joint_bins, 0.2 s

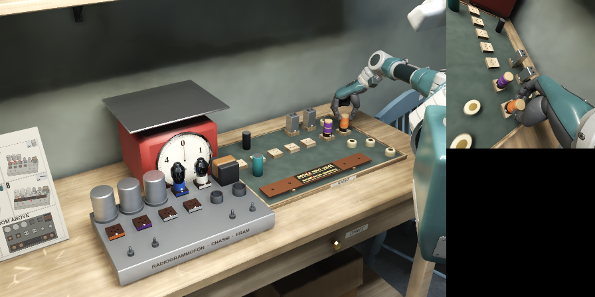R joints 129 109 -122 49 107 -65 -59, 259 -770 78, -2 -1 -100, 100 -8 -2, 20, tips 15 27 124, 24 61 125, 6 63 125, -10 40 63, -21 40 57. Torso joints 728. Base. Camera 233 736 779, 26 -83 -49, -96 -28 -3

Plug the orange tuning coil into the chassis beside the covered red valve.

128 128 128 128 128 128 128 14 129 130 127 128 126 128 128 126 127 128 128 126 128 128 128 128 128 128 128
